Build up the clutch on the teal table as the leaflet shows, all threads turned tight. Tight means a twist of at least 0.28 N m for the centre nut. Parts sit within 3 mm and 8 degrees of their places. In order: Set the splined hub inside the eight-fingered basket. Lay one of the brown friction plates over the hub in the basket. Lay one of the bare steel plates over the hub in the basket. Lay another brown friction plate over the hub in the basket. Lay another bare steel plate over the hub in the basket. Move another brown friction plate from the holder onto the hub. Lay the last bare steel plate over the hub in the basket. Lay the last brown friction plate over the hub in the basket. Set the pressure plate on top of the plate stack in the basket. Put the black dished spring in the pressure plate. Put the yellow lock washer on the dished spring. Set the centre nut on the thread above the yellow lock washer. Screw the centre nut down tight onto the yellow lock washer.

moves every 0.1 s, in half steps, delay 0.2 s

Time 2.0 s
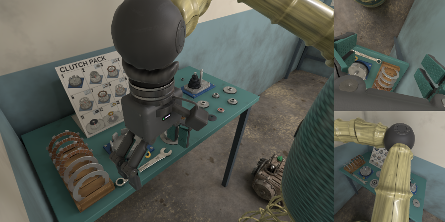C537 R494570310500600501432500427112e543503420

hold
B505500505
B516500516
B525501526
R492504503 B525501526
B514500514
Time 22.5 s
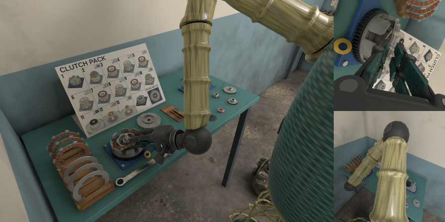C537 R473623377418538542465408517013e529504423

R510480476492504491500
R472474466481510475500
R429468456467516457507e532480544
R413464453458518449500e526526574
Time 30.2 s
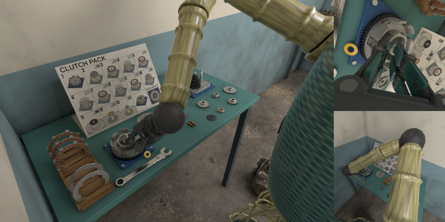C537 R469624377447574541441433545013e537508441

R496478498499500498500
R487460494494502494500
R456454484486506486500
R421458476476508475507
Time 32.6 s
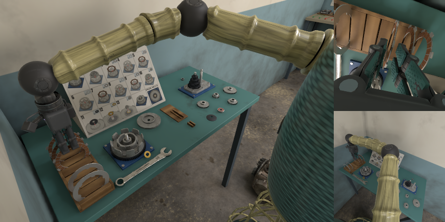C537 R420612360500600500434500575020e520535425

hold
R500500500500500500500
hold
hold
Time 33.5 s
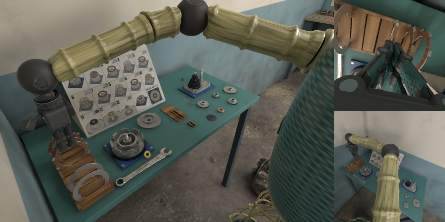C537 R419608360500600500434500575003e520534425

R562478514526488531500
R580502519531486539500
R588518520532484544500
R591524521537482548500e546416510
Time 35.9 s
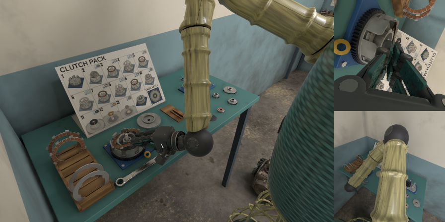C537 R473623377416534542470406515011e528508425

hold
hold
hold
R508494494
R519490489499500498500
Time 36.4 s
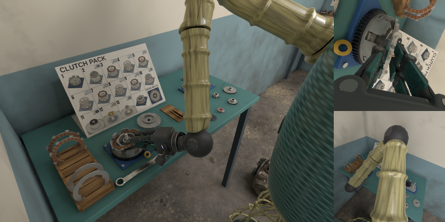C537 R473624377416534542470406515013e528508425

R524486482497502495500
R513480472492504488500
R475474459478510471500
R439466445464516454507
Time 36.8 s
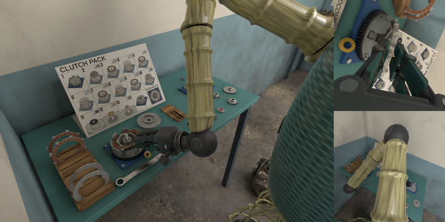C537 R476622374417536542468407516013e529507425

R425464442459520446500
R423466443456520445500
R426466444454518446500e500536532
R429468444453518445500e484560523
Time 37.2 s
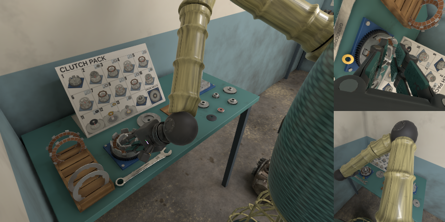C537 R464615363441572537443431544020e534503432

R425470442455518444500e465580502
R417470433456520445500e448598477
R422478434464516457500e448588458
R439492449479508476500
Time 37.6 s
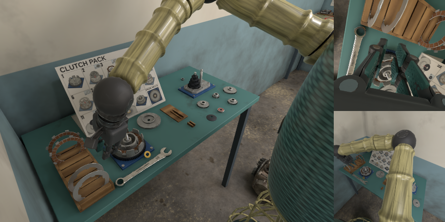C537 R451608352477596517432471567020e530514434

R463498470491504489500
R487500487
hold
hold
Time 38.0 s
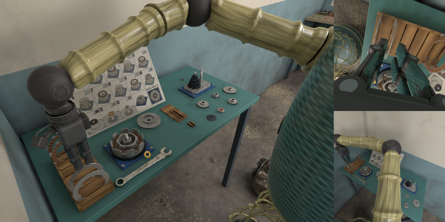C537 R437605340501600500434500575020e521528424

hold
R500522500
R500540500
R498538501
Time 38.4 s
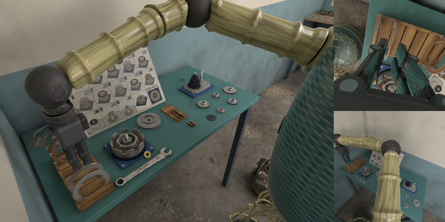C537 R437606340500600500434500575020e521528425

R499524503
R503512501
hold
hold
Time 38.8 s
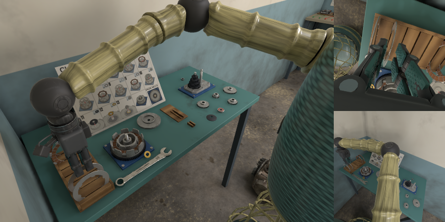C537 R437613341500600500434500575020e520531425

R499498498500500500480
hold
R500500500
hold
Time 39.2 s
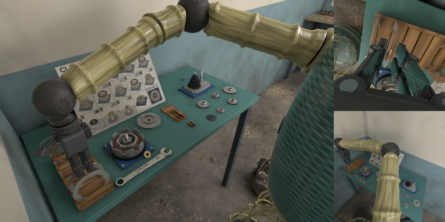C537 R437613341500600500434500575020e520532425

hold
hold
R500476500
R502450503501498502500
R516436513509490513500
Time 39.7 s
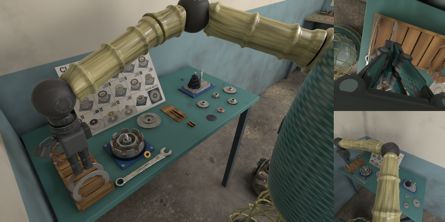C537 R437613340500600500434500575001e520532425

R533442524519482525500
R551466540528474539500
R566494555535470549500
R569512560537472552500
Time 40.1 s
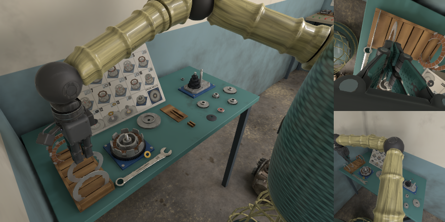C537 R442601344485598509428483568001e528515430

R568520558536478553500e545428513
R565530558537486555500e524454496
R562536560538494556500e499476474
R560544564540500555500e473502453
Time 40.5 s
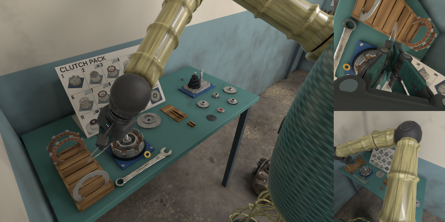C537 R457604358444578528434438543001e538499434

R557550568540506553500
R542544556530506540500
R527532540517506522500
R514518524
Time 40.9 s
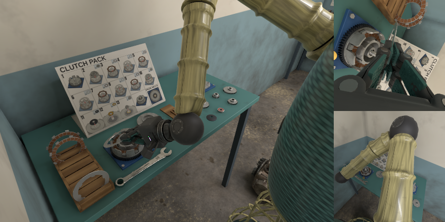C537 R470614371420540544466408520001e531502424

R504506509502502503500
hold
hold
hold
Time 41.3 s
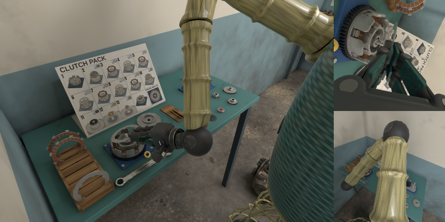C537 R472617376418532547472405517001e529504423

hold
R499506498503510501500
R497516495503516501500
R497526495501512502500
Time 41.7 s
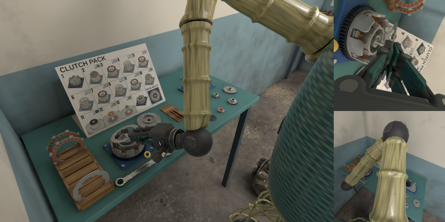C537 R472617376418532548473405517001e529504423

R499530498
R501524502
R501516502500500500510
R500506500500500500507
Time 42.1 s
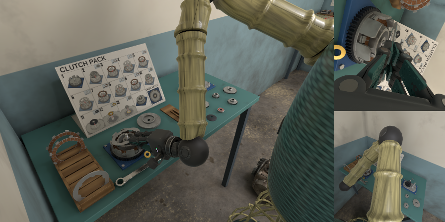C537 R472622375422531554475405518001e524512419

hold
hold
hold
hold
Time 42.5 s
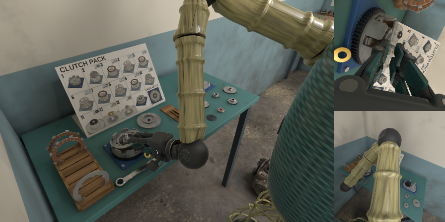C537 R472624375422531554475405518013e524513419

R509496492
R517492486499500498500
R519488482498500497500
R512486482496502493500
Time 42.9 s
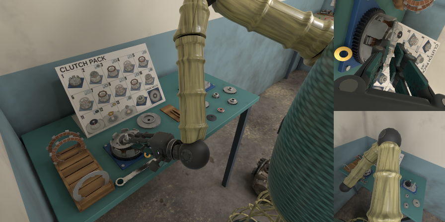C537 R473623374422531554475405518013e524512419

R474478486486504483500
R433470490475506473507
R405468494464510461500
R393466495455512451500
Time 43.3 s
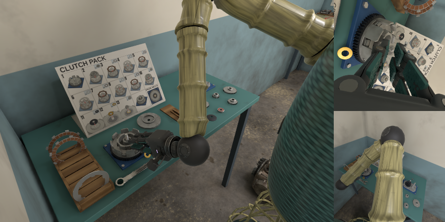C537 R468618371428546553464411528019e528508425

R390464494450510447500
R393464495447510446500e510546554
R396466493451510449500e490568531
R396470493453510452500e472582505
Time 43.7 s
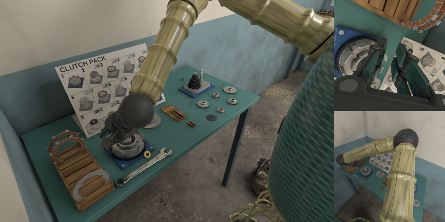C537 R445611370459584535439446559020e533513438

R402476491461508459500e458584477
R409478494468508466500e455574458
R419484494475506473500e455562444
R433494494484504484500e464542442
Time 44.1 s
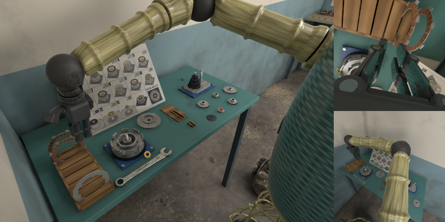C537 R427605368489599510433485573020e528526437

R453502495494502494500
R477500498
hold
hold
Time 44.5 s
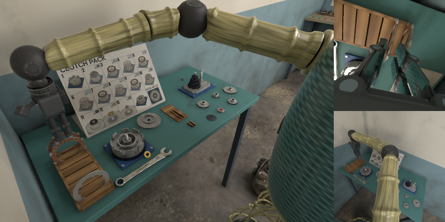C537 R414604367501600500434501575020e520536425

hold
hold
R501522497
R499540498
